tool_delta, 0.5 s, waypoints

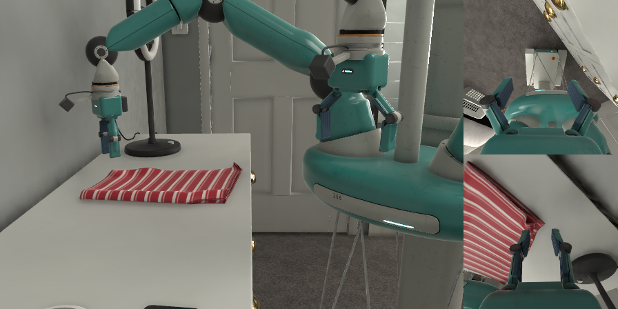R -300 257 1021, 0 100 0, -60 0 80, 40. L 180 155 626, 0 100 0, -68 0 73, 96. Camera 1127, 0 26 97, 100 1 0

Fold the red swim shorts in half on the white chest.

R502483543500500539495 L500500500
